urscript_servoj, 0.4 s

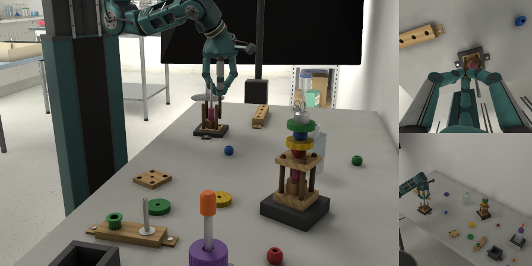R joints -16 4 103 35 -87 122, 397 157 119, -1 0 -100, -19 -98 0, 4, tips 0 -11 152, 9 5 152, -8 4 152. Torso joints 811. Base. Camera 1193 -589 372, -72 61 -33, 65 76 -1
servoj([-0.2790, 0.0640, 1.8018, 0.6119, -1.5194, 2.1225])
rq_move(248)
set_thumb([0.000, -0.011, 0.152])
set_index([0.009, 0.005, 0.152])
set_middle([-0.008, 0.004, 0.152])
set_torso([0.811])
set_base([0.000, 0.000, 0.0000])

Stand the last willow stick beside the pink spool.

servoj([-0.2814, 0.0601, 1.7817, 0.6099, -1.4964, 2.1094])
rq_move(255)
set_thumb([0.000, -0.002, 0.148])
set_index([-0.001, -0.001, 0.146])
set_middle([0.003, -0.002, 0.145])
